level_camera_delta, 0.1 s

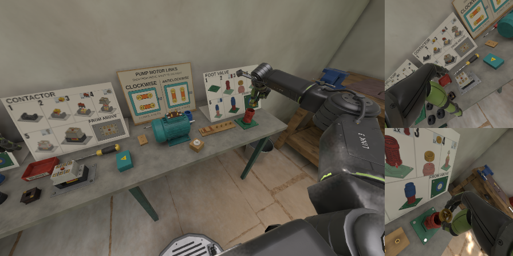R 347 386 633, 2 100 2, 66 -3 75, 31, tips 15 24 124, 24 71 125, 6 70 125, -10 43 56, -22 41 51. L -472 278 166, 0 100 0, 32 0 -95, 96, tips 15 12 123, 21 -106 124, 4 -106 125, -13 -107 122, -28 -104 102. Base. Head -18 43. Camera 538, 0 68 73, 100 0 0

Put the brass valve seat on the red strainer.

R502514501501501499485t502523494i498487497m500490497r500500500l501499500 L500500500 B500500500 E501500
